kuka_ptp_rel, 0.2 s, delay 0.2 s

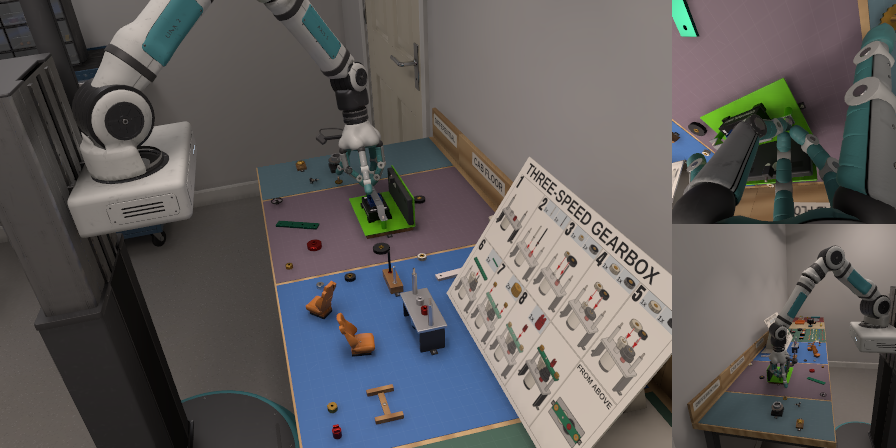R joints -27 43 102 -18 39 32, 548 194 62, 5 -19 -98, 99 16 2, 7, tips 0 -8 146, 109 -35 133, 9 12 147, -7 10 147, -111 -36 131. Torso joints 772. Base. Camera 313 -1048 709, 10 85 -52, 98 -18 -11

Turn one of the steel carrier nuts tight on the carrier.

PTP_REL {A1 -0.08, A2 0.01, A3 -0.08, A4 -0.25, A5 0.13, A6 23.26}
GRIP(0.0)
SET_thumb({thumb_x 0.0, thumb_y 8.2, thumb_z -6.3})
SET_index({index_x -3.1, index_y 0.8, index_z 3.2})
SET_middle({middle_x -6.0, middle_y -8.7, middle_z -5.1})
SET_ring({ring_x 6.0, ring_y -8.0, ring_z -5.1})
SET_little({little_x 3.4, little_y 0.4, little_z 3.5})
